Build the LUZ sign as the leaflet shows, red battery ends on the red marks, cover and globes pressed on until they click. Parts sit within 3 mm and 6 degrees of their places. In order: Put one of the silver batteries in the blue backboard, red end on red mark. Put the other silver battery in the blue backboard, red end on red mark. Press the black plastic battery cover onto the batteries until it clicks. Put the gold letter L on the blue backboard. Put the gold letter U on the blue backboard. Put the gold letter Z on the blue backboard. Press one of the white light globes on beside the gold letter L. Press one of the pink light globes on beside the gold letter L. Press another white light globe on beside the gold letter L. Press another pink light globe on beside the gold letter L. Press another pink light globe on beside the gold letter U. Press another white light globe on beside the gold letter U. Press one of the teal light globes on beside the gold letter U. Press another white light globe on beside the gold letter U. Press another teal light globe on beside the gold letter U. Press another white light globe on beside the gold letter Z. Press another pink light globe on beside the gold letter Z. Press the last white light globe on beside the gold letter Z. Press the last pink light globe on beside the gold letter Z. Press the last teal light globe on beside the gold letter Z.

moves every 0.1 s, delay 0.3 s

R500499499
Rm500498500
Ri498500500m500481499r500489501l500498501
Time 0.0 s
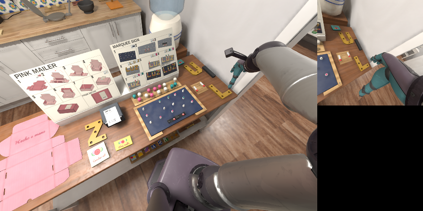C559 R595603359500600500544500590096t515488623i521606624m504606625r487607622l472604602e553523255

Ri496500500m500456485r500458494l502476507
Ri495500500m502444462r502436467l506446496
Rm502457456r503448447l507438468
Ri498500500m502481468r502475456l504461454
Rl502488462
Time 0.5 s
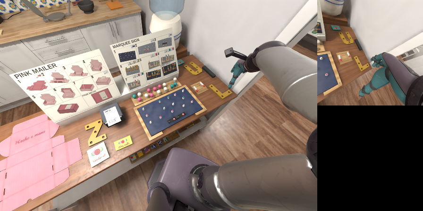C559 R595603359500600500544500590087t515488623i518605624m504574618r487579621l473591608e553523255

Rm500499494
Rt500501500i499499500m500500495r500501495l501500494
R500508505500502500500t500511501i499489501
R498520515500505500500t500512501
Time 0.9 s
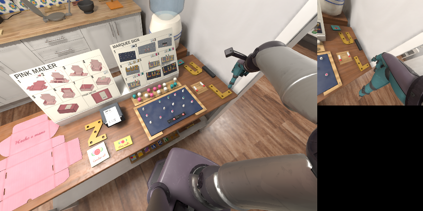C559 R595603359500600500544500590072t515488623i516605624m506544579r490539571l478539563e553523255

R497536527500508500500t500514499i500485496
R495547537500511500500t500512494i500487489
R495554543500514500500t500513486i501486483
R494557545501516500500t500511485i501489487
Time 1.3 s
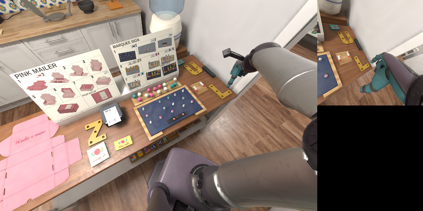C559 R595607361500600499546500589056t515498624i515595625m506544574r490540567l479539560e554523258

R494558546501517500500t501511488i502490493
R494558546501517499500t502512494i502490498
R494558546501517499500i501489500
R494557546501517499500t501510499i500495500
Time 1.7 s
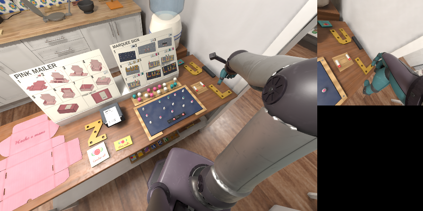C559 R593624375499600499560501580031t516514610i516577608m506544574r490540567l479539559e554527276

R494557545501517499500t500505500i500498500
R494557545501517500500t500500499i501495498m500500499r500500498l500500499
R494554542501515500500t500499500i500498500m501500500r500500499l500501500
R495548537501512500500t500501500m500500501
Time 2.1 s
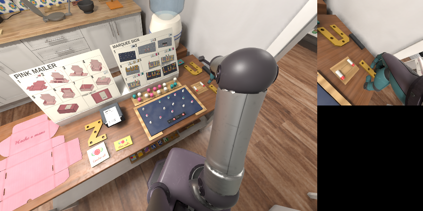C559 R591643390500600499574501567014t517526606i517567608m506544574r490540567l479539559e547539299

R496534526501508500500m500500501l500500501
R498519514t500506498i501493497m500500499r500500499l500500499
Rt500501500i500499500m500500499r500500501l500499500
Ri500501500m500501500
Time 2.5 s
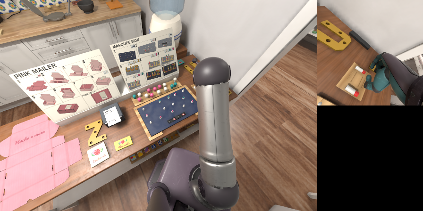C559 R589661404500600500584501554012t517527606i517565608m506543574r490540566l479540559e541557316

Rm500500501r500500501
hold
hold
hold
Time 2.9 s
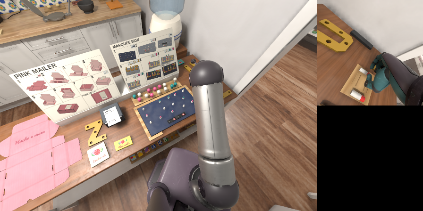C559 R589664407500600500585500552009t517529606i518564607m506544574r490540566l478539559e540563320

R501498498
hold
R501498498
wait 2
R504511500
R507523501
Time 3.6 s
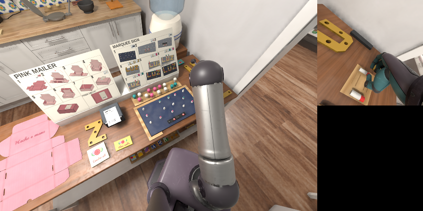C559 R589664406500600500585500553010t517529606i518565608m506543574r490540566l478539559e540563320

R507531501
R505529501
R503519499500500499500
hold
hold
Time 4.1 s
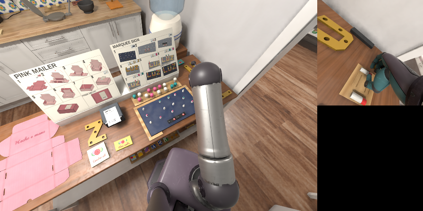C559 R590669407500600500585500553010t517529606i518565608m506543574r490540566l478539559e541567322

hold
R499499500t500505500i500495500
hold
hold
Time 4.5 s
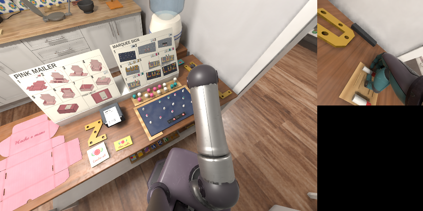C559 R591674407501600500585500552010t517529606i518565608m506543574r490540566l478539559e540570324

Ri500495500
Rt500501500i500495500
R500499499i500499500
Rt501500498i501499498m500500499r500500499
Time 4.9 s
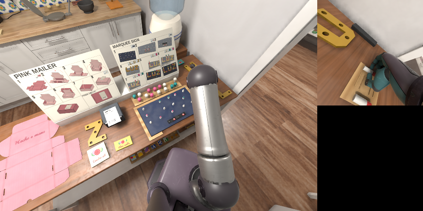C559 R591674407501600500585500553003t517534607i518560608m506543574r490540566l478539559e540570324

Rt501504497i501496497m500500497r500500497l501501498
Rt501506496i501493496
R500497498i501494497m500500497r500500497l501501497
R498486496500499500500t500507497i501492497m500500497r500500497
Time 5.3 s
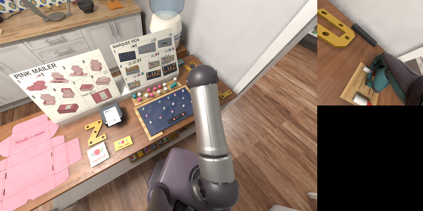C559 R591674407501600500585500553003t517533606i519559607m506543574r490540566l478539559e540570324

R494474490500496500500m500500497l501500498
R483468476499487499500m500500497r500500497l500500498
R472472460497477498500m500500497l500500498
R463481448496469497500
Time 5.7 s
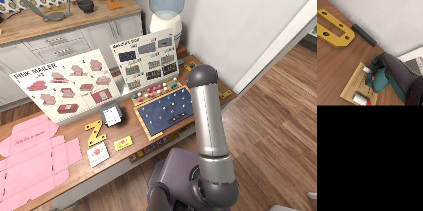C559 R590673407501600500585500553002t518534606i518558608m507543570r490540562l479540556e540570324

R460489444496465497500m500500497r500501497l500501498
R461495445497464497500
R462497446497464496500
R463498448497464496500m500501498r500501498l500501498
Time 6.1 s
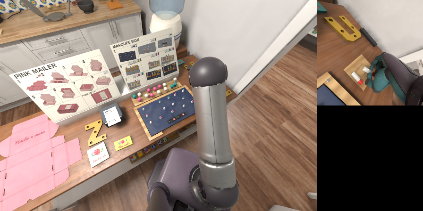C559 R582664395503600498569499572002t517534606i518558608m507543566r490540560l479540554e538556314

R463498448498464496500
R464498448498464496500
R464498448499463496500m500501499r499501499
R463497447499463495500e496482471
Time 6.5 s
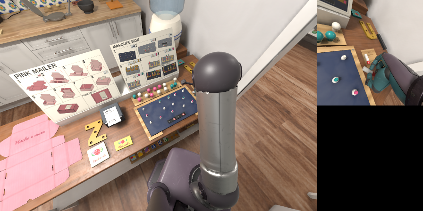C559 R569663378509600497534500594002t517534606i518558608m507544564r490541557l478541552e535544303

R462498445500464496500e494483471
R460498443500464496500
R460500442501466496500
R466504450501471497500
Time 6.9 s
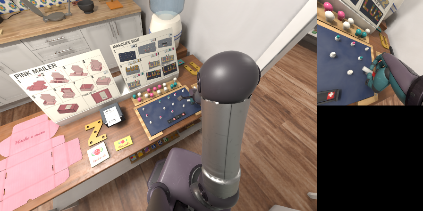C559 R558662362516599501494500600003t517534606i518558608m507545563r490542556l478542551e535537293

R474508460501479498500
R485508476500488499500
R493505488
hold
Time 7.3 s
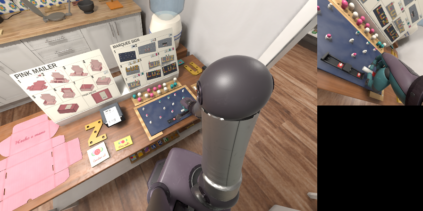C559 R545663345518598509458500591003t517534606i518558608m507545563r489542556l478542551e532532284

hold
hold
hold
hold
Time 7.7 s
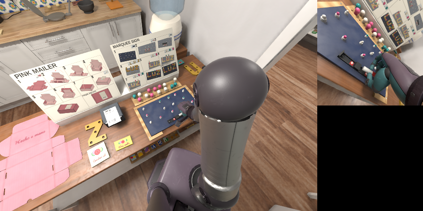C559 R542665340518598510451500587003t517534606i518558608m507545563r489542556l478542551e530533283

R501500499
R500501499
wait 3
R500499501499499503500
R501500502497499506500
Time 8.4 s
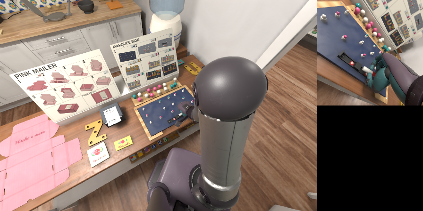C559 R542665340518598510451501587003t517534606i518558608m507545563r489542556l478542551e530533284

R501503503
R501507501
R500509499
R500508498500500501500
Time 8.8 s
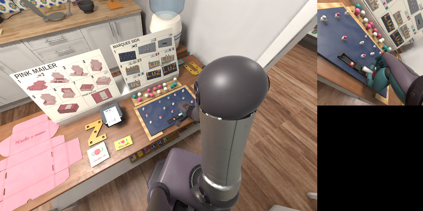C559 R542665341516598509451500587003t517534606i518558608m507545563r489542556l478542551e532533285

R499506498
R498504498
R498503498t501507497i502492495r500501500
R499503498500500501500
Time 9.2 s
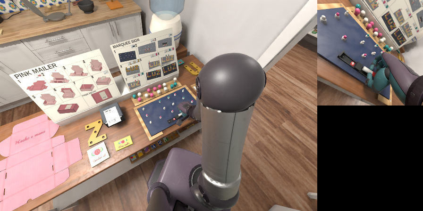C559 R542668341513599507451500587003t517534606i518558608m507545563r489542556l478542551e533535288

R501504499497500506500
R502505500494500511500
R503506500492500514500
R503506499492500514500
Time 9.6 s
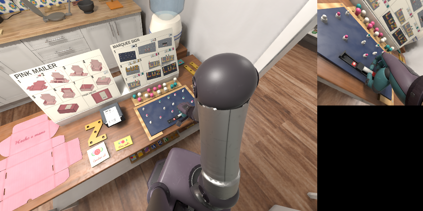C559 R541669341512599507451500587003t518534606i519558608m507545563r490543556l478542551e532536290

R503504499494500510500
hold
R501501499
hold
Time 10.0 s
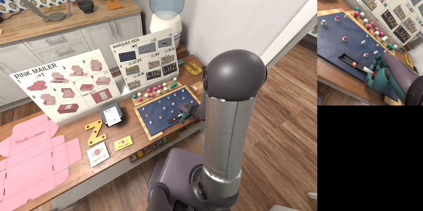C559 R541671341500600500451500587003t518534606i519557608m507545563r490543556l478542551e539537295

hold
R500500499t500503499i500496498
Rt500500501i500499500
Rt500498500i500502500
Rt500495501i500505500
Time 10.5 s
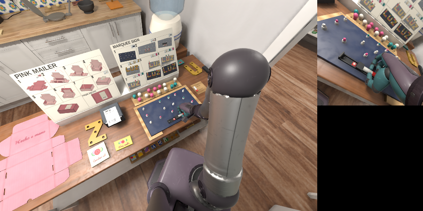C559 R541671341495600497451500587003t518534606i519557608m507545563r490543556l478542551e541538296

Rt500495500
hold
Rt500497500
R501498499500499500500
R500491505501495500500e500497495
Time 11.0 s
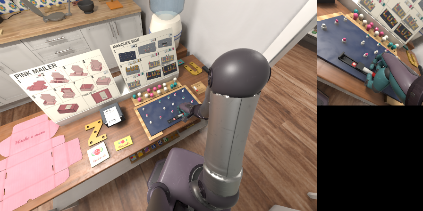C559 R541671341495600497451500587008t518531606i519561608m507545563r490543556l478542551e541538296

R499483512501489500500e503495492
R498481520501479500500t500501500i499502500m500499505r500498503l500499504e504497497
R497483524501471499500t500502500m500498507r501497504l500499503
R498488526501466499500m500499508r500498506l501498506
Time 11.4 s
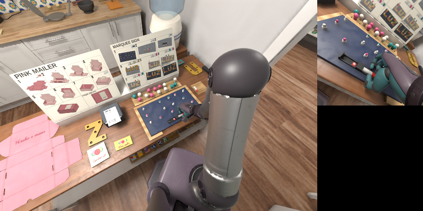C559 R541671341495600496450500586011t518528606i519562608m507545563r490543556l478542551e542538296

R497491526501464499500m500500506l501499503
R498493526501464499500m500500505r500500503l500500503
R498494525501464499500r500500502l500500502
R498495524501464499500r500500502
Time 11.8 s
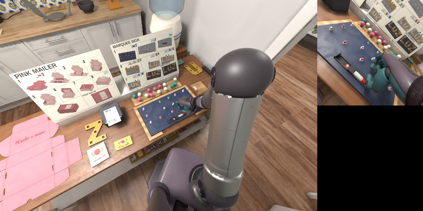C559 R540666349496600497428500569009t518529606i518564608m507543569r490540560l478540555e543538296

R498495524501464500500r500500502
R498495524501464500500r500500502l501500501
R497495525502464500500
R497495525502464500500
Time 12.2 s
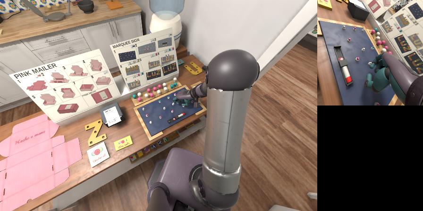C559 R539664357499600497406500535009t518530606i518564608m507543574r490540564l478540558e543543303

R497495526502464500500
R497494528501464500500
R497494529501465500500
R498495521501475500500
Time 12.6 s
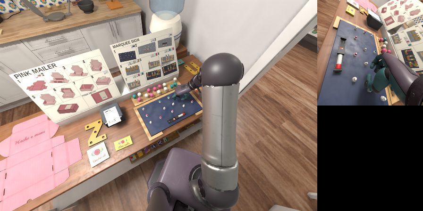C559 R538662366500600499400500494009t518530606i518564608m507543574r490540566l479540559e543551311

R499497511
hold
hold
hold
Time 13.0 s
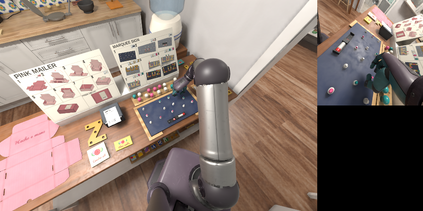C559 R537661375501600500410500457009t518530606i518564608m507543574r490540566l479540559e542561319

B501499500
B507495500
B518488500
R502500500 B531479500
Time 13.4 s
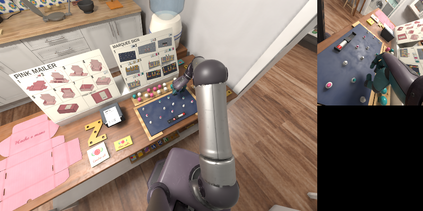C559 R537660376500600500411501454009t518530606i518564608m507543574r490540566l479540559e542562319

B541472500
B548467500
B551465500
B550466500
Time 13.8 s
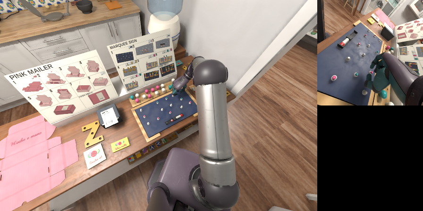C559 R538660376501600501411501454009t518530606i518564608m507543574r490540566l479540559e544562320

B544470500
B535477500
B523485500
hold
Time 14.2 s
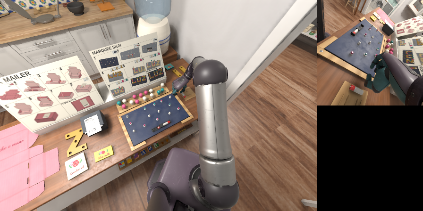C559 R537661376500600500411500454009t518530606i518564608m507543574r490540566l479540559e542562319

hold
hold
hold
hold
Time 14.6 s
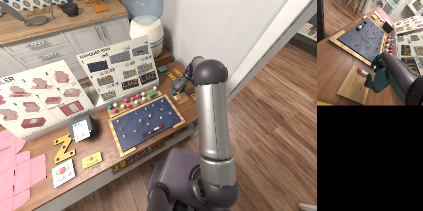C559 R536661375500600500411500454009t518530606i518564608m507543574r490540566l479540559e541562319

hold
hold
hold
R498515497
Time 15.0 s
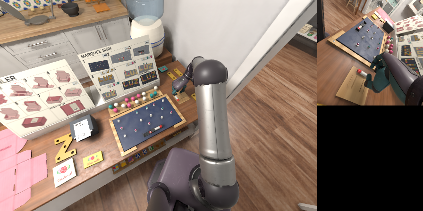C559 R537660376500600500411501454009t518530606i518564608m507543574r490540566l479540559e542562320

R496530496500501500500
R496540496
R497537497
R499524497
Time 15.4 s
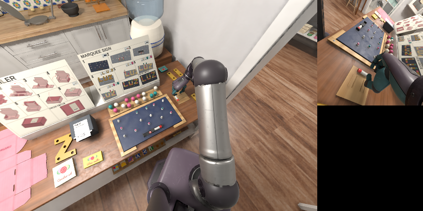C559 R537662376500600500411501454009t518530606i518564608m507543574r490540566l479540559e542562320

R500512498
hold
hold
hold
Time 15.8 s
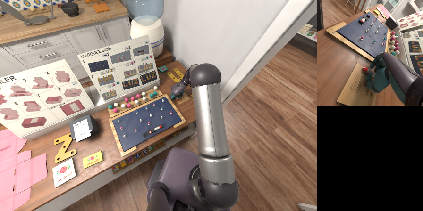C559 R536674375500600500411500455009t518530606i518564608m507543574r490540566l479540559e542568323

Rt500505500i500495500
R501499498
Ri501495500
Ri501495500
Ri501495500
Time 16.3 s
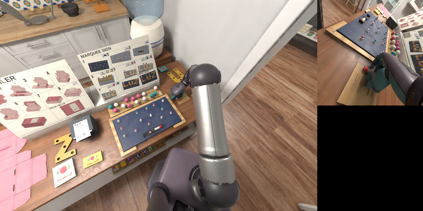C559 R536674375500600500411500455006t518532606i518562608m507543574r490540566l479540559e542569323

Rt500499499i500498499
Rt500503498i500496497m500500497r500500498l500500498
Rt501506496i501495495r500500497
Rm500500497l501500497
